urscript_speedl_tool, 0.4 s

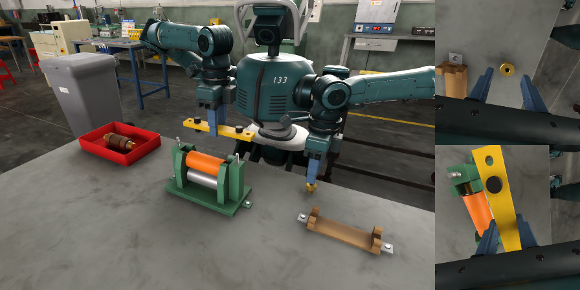R -6 285 583, 0 100 0, 50 0 87, 30. L 233 382 518, 0 100 0, 51 0 86, 46. Base. Camera 1294, -1 50 87, 100 2 0

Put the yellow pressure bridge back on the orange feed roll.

speedl(in_tool([-0.001, -0.128, -0.007, 0.00, 0.00, 0.00]), a=5) # right
rq_move(255) # right
speedl(in_tool([0.000, 0.000, 0.000, 0.00, 0.00, 0.00]), a=5) # left
rq_move(147) # left
set_base([0.000, 0.000, 0.000])
